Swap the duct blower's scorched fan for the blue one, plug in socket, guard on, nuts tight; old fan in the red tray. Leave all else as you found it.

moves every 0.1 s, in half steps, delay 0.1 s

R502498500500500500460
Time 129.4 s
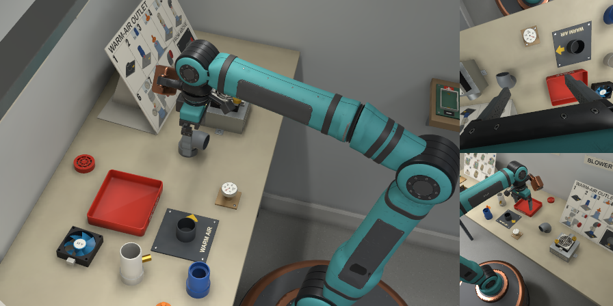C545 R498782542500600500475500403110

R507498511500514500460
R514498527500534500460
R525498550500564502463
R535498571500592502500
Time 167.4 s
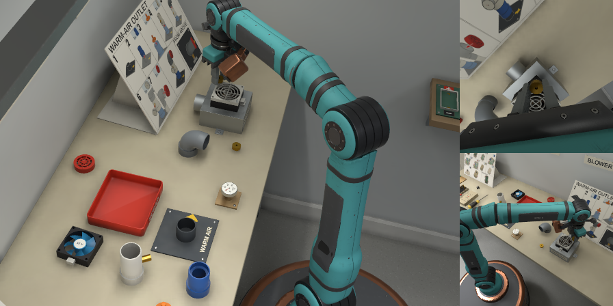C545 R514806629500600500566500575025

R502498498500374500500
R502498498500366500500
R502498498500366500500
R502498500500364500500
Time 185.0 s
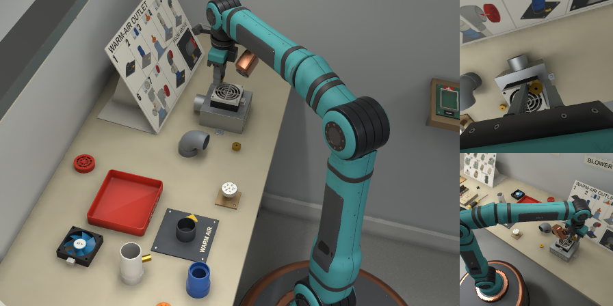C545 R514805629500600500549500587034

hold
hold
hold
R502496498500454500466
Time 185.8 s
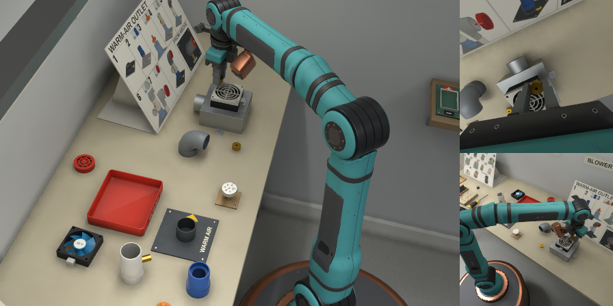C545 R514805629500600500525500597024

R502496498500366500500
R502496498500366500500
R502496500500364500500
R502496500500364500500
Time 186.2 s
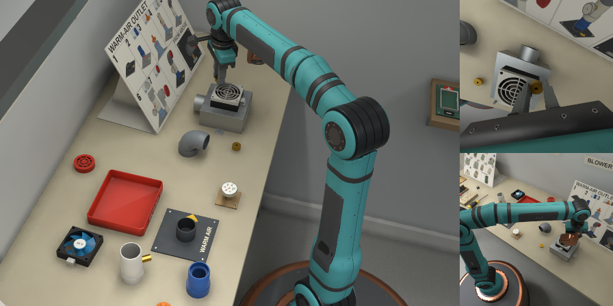C545 R514805629500600500439500580024

R502496500502364500500
R502496500502366500500
R502496500502366500500
R502496500502366500500
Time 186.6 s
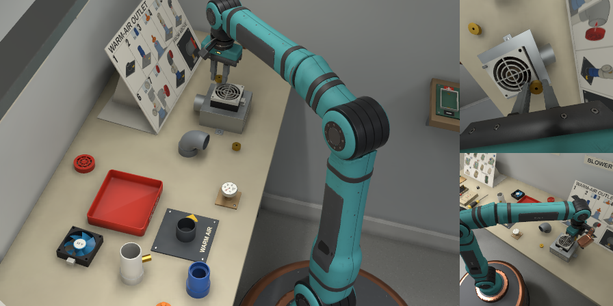C545 R514805629500600499402500521024

R502496500502366500500
R502496500502366502500
R502496500502364502500
R502496500502364502500
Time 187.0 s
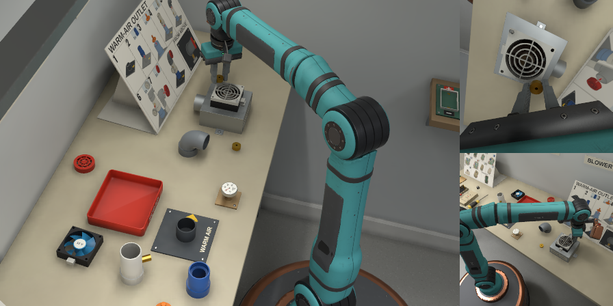C545 R514805629500600500417500444024

R500496500500364502500
R500496500500366500500
R500496500500366500500
R500496500500366502500
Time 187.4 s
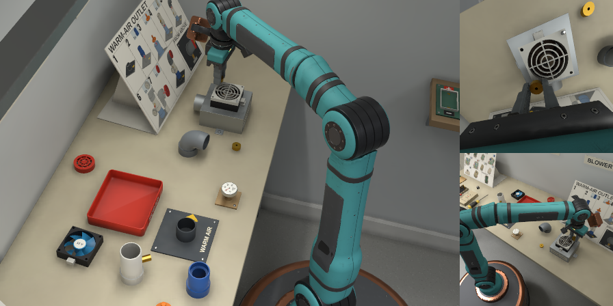C545 R514805629501600500484500401024

R500496500500366502500
R500496500500366502500
R500496500500364500500
R500496498500364500500
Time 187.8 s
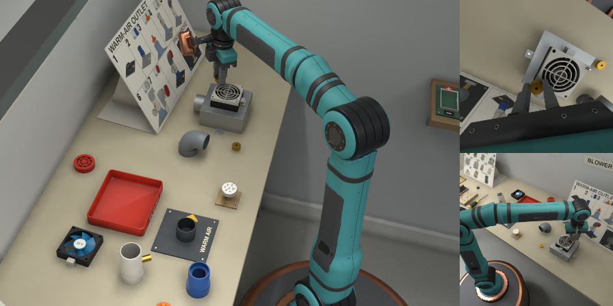C545 R514805629500600500560500420024

R500496498500364500500
R500496498500366500500
R502496498500366500500
R502496498500408500500
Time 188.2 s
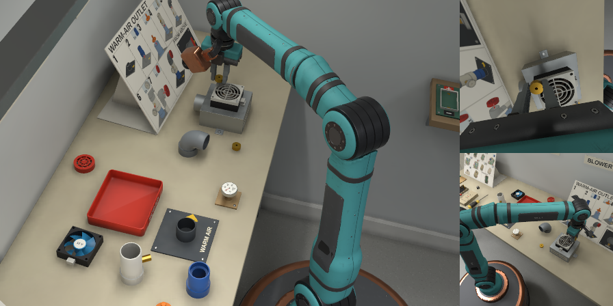C545 R514805629500600500599500488024

R502496498500492500500
R502496498500574500510
R502496498500620500509
R500498498500632500500
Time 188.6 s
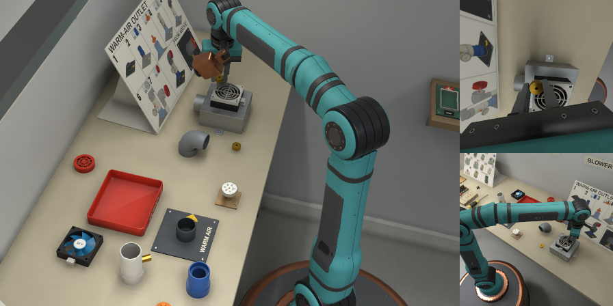C545 R514805629500600500600500490034

R500498498500634500500
R500498498500634500500
R502496498500634502500
R502496496502634502500
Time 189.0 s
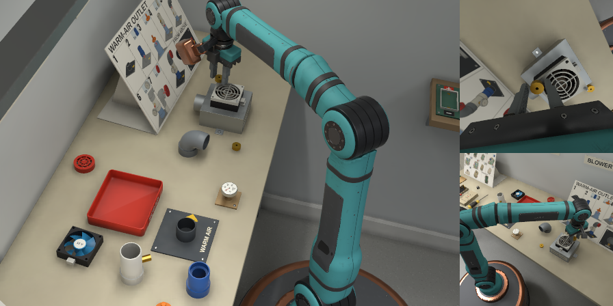C545 R514805629500600500562499422033

R502498496502634500500
R502498496500634500500
R500498498500634500500
R500496498500634500500
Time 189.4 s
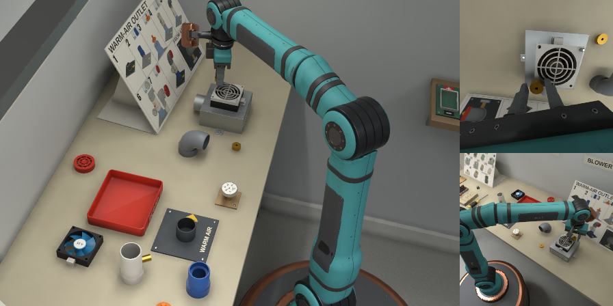C545 R514805629500600499476499403033

R500496498502634500500
R502496498500634500500
R502498498500634500500
R502498498500634500500
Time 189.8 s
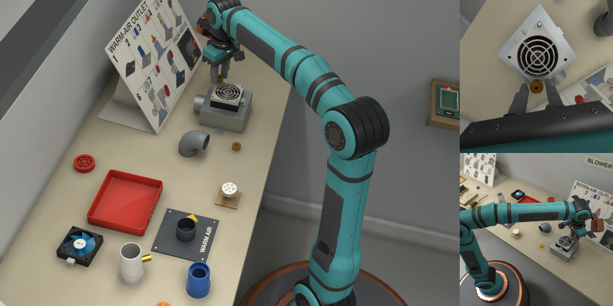C545 R514805629499600500413499450033

R500498498500634498500
R502496496500634498500
R502496498500634500500
R502498498500634500500
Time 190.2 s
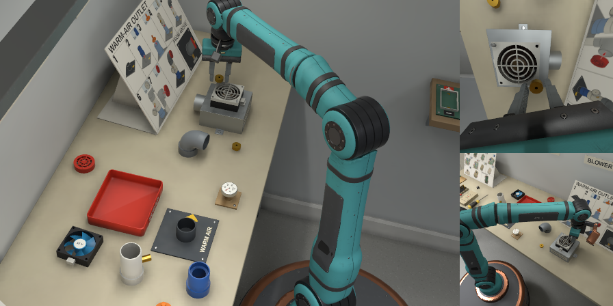C545 R514805629500600500404500528033

R500498498500634500500
R500498498500594500467
R500496498500510500500
R500496498500426500500
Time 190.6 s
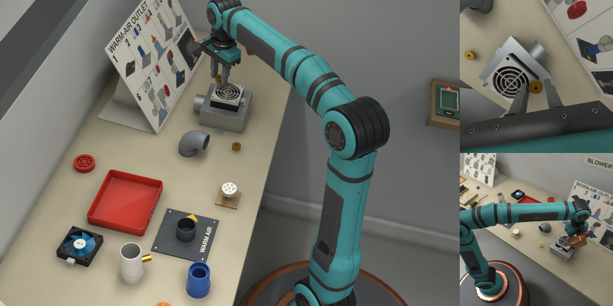C545 R514805629500600500435500576025

R500496498500378500500
R500494498502366500500
R500494498502364500500
R502494498502366500500
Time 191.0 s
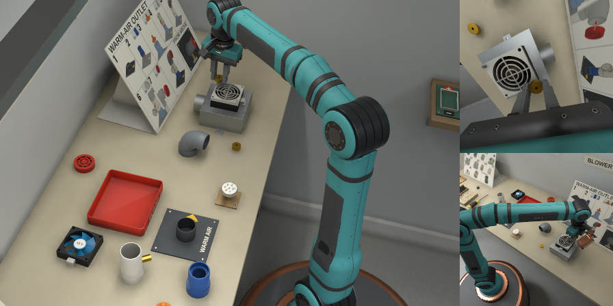C545 R514805629500600500401500511025

R502494498500366500500
R502494498502366500500
R502494498502366500500
R502494498502366500500
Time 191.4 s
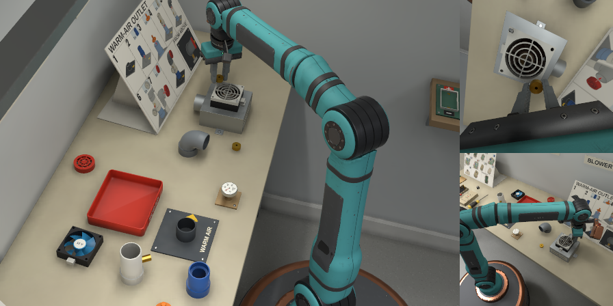C545 R514805629500600500417500444025

R502494498500366500500
R502492498500366500500
R502492498500366500500
R502492498500366500500
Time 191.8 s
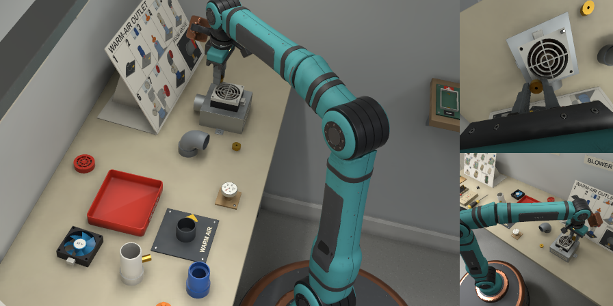C545 R514805629500600500493500400025

R502492498500366500500
R502492500500366500500
R502492500500366500500
R502492500500366500500
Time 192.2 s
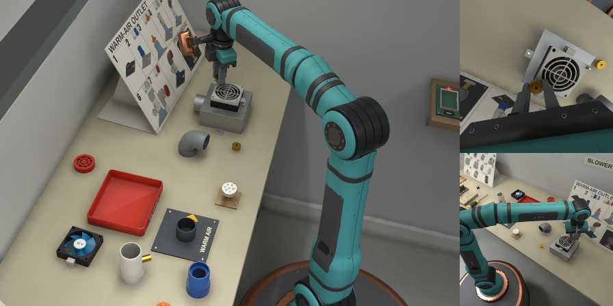C545 R514805629500600500560500420025

R502490500500364500500
R502494500500366500500
R502496500500366500500
R502496500502386500500
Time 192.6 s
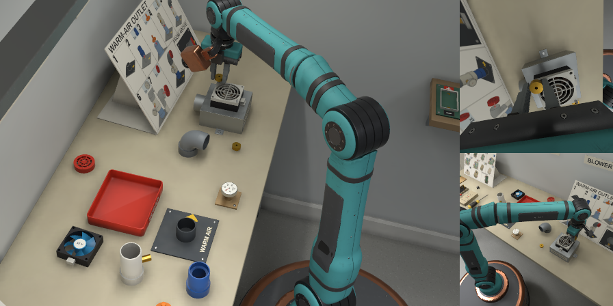C545 R514804629500600500600500498025

R502496500502428500500
hold
hold
hold
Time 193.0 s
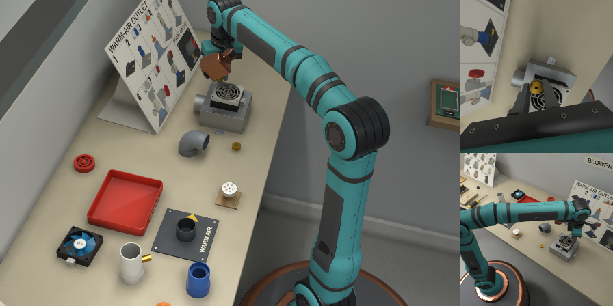C545 R514804629500600500595500530025

R502486500500524500500
R502472502500550500500
R501462512502584500500
R500462524502604500500
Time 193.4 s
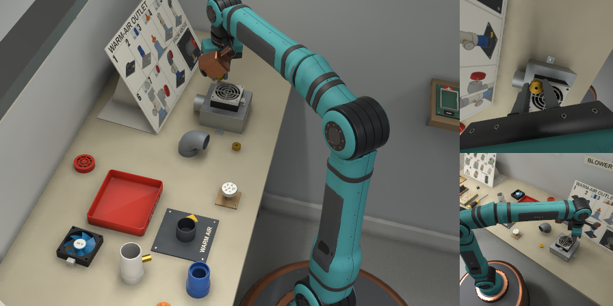C545 R514801630500600500600500506025

R498470536500620500500
R497480546500624500500
R499490548500628500500
R499494548502628500500
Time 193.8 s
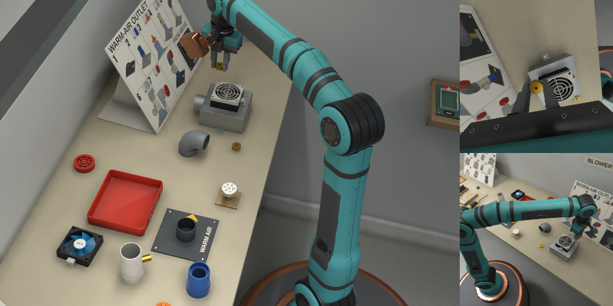C545 R513797636500600499584499446025

R499502546502628500500
R497508544502626500500
R499520538502626500500
R500528532502626500500
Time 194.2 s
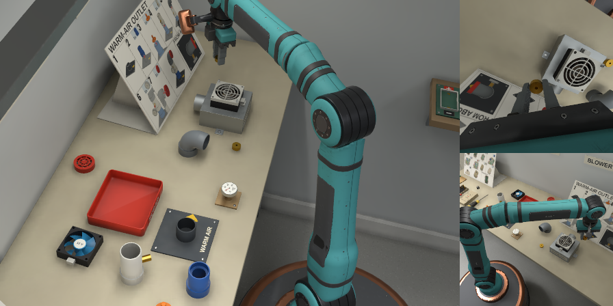C545 R513799645500600500513500401025

R500536524502628500500
R499540520500628500500
R499546514500628500500
R499548512502626500500
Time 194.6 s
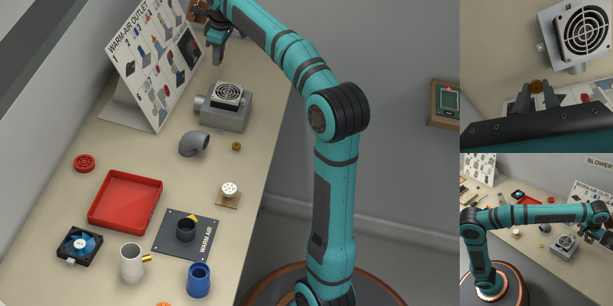C545 R512805649500600499448500415025

R502550506502626500500
R502554504502624500500
R502562504500608500500
R500570502500584500500
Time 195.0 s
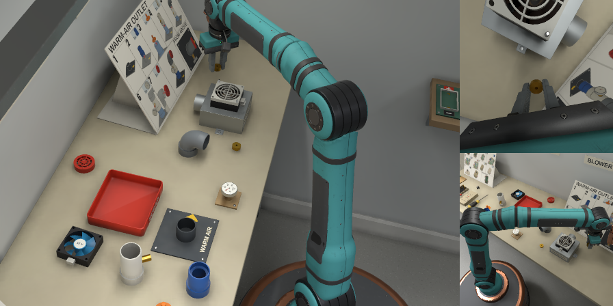C545 R512814651500600500404500473025

R500568502500550500500
R500562498
R502546498
R502532498
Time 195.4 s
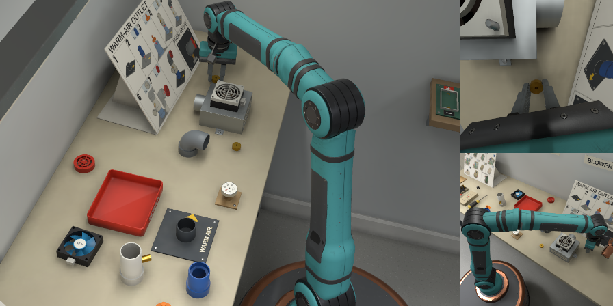C545 R512828651500600500400500503025

R502514498
hold
hold
R500498498500500500517
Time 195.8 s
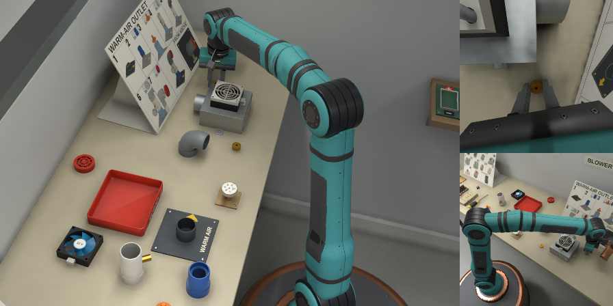C545 R512830652500600500400500503025

hold
hold
hold
hold
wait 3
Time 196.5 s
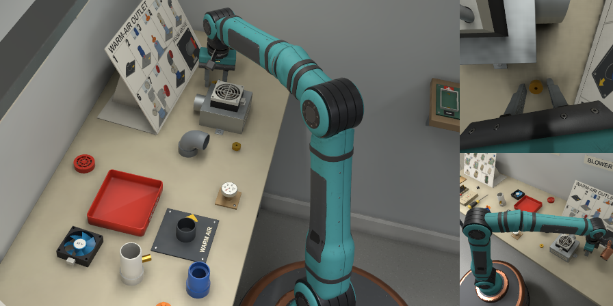C545 R512830652500600500400500503042

hold
R502494496
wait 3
R500498498
hold
R500494498
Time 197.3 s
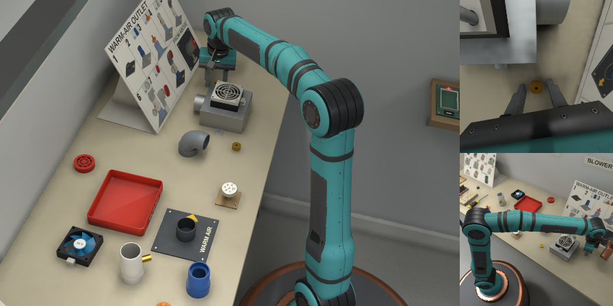C545 R512829651500600500400500503042

R502478498
R502458498500496500500
R502428496500476500500
R500404496500450500540
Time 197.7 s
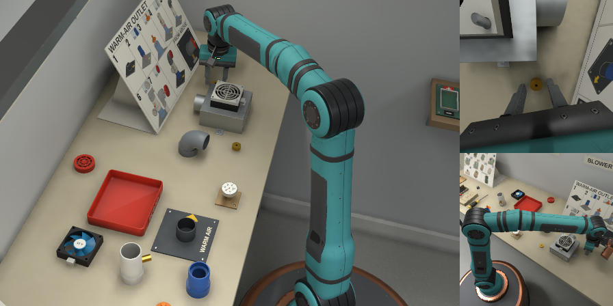C545 R512824651500600500400500499042

R503384488500422500540
R506380476500406500540
R514394449500396500537
R521414421500394500500
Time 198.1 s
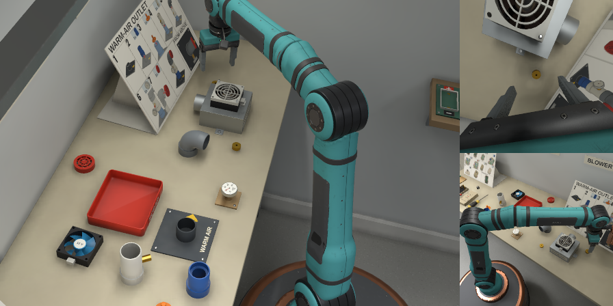C545 R513805648500600500413500450104

R527446398500394500500
R530472388500400500500
R527492398500416500500
R522502413500436500500
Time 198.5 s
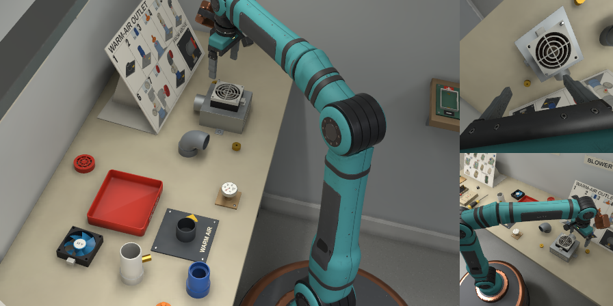C545 R518798628500600501462501408104

R517510431498458500500
R514516443498474502500
R511528457
R508536470
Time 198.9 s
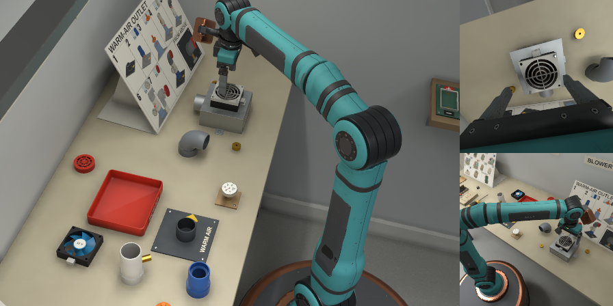C545 R520801620500600500477500403104

R505542484500500500500
R502538494
R502524496
R500510496500500500460
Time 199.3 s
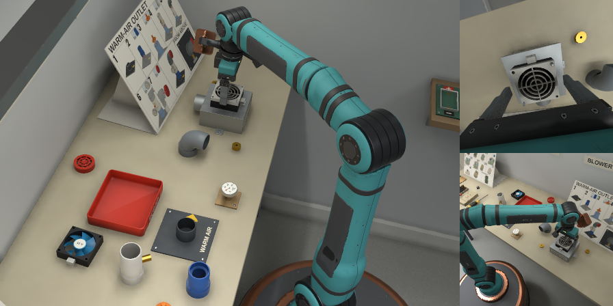C545 R520808618500600500477500403104

R500502496500500500460
R500498498500500500460
R502498498500500500490
R502498498500500500490
R502498498500500500490
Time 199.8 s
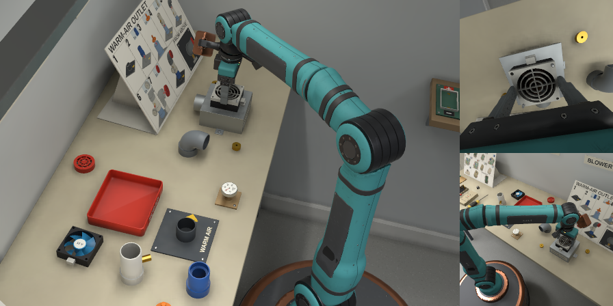C545 R520808618500600500477500403081

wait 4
R500486498
R500474498
R500462498
R504456500
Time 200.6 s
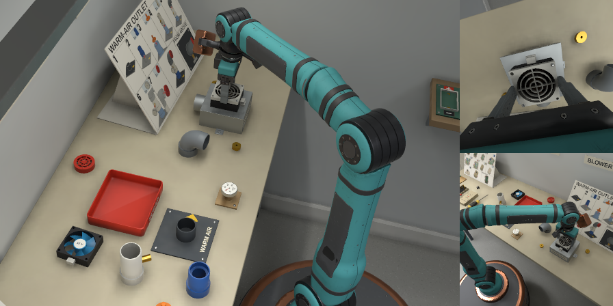C545 R520806618500600500477500403081

R513454515
R526456536
R546464567
R560476590
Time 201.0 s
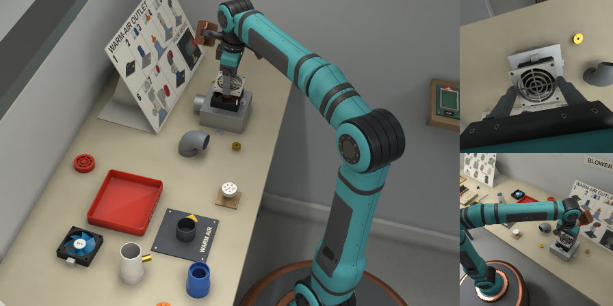C545 R524798624500600500477500403081

R571488605
R573498609
R571518607
R565540601
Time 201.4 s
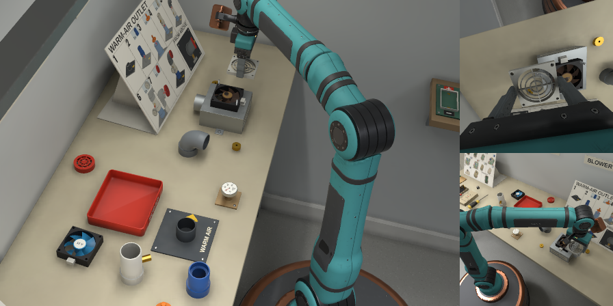C545 R534797640500600499477499403081

R555572582
R542596563
R527614538
R517614521
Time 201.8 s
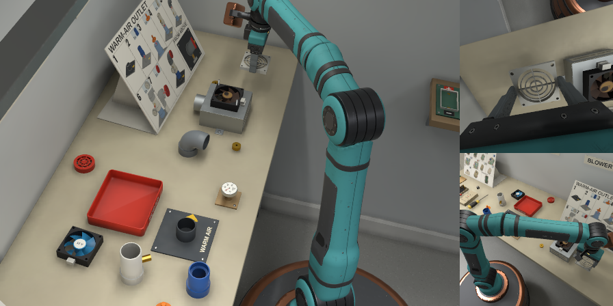C545 R543810655500600499477499403081

R509598509
R504574502
R502548498
R500530496
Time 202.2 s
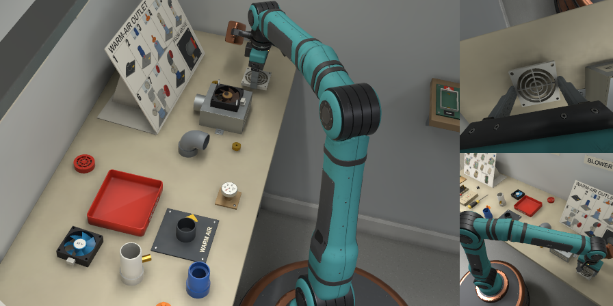C545 R545828657500600500477500403081

R500514496
R500504498
hold
hold
R500500498500500500519
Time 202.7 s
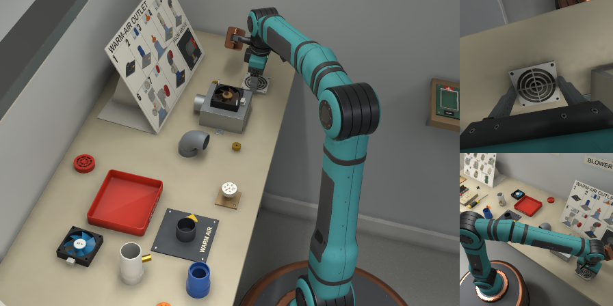C545 R545829657500600500477500403081

R500498498
R502496498
hold
R502494498
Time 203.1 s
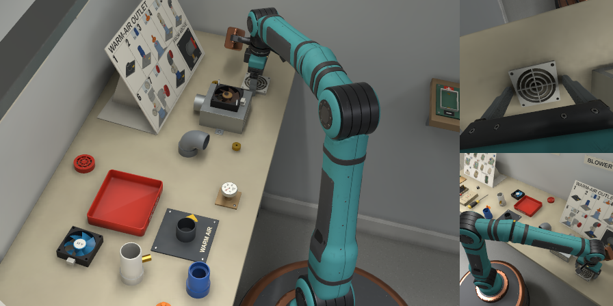C545 R545830657500600500477500403100

hold
hold
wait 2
R500478498502500500504
R500454498
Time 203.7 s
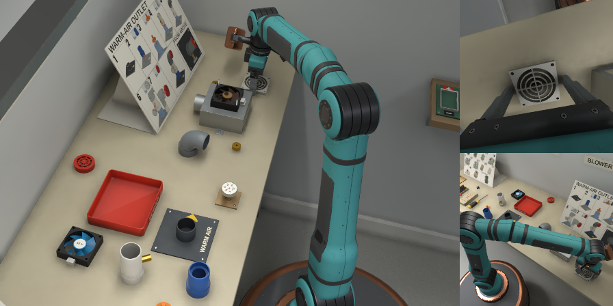C545 R545829657500600500477500403104

R500418496
R500394494
R493378483
R482378467
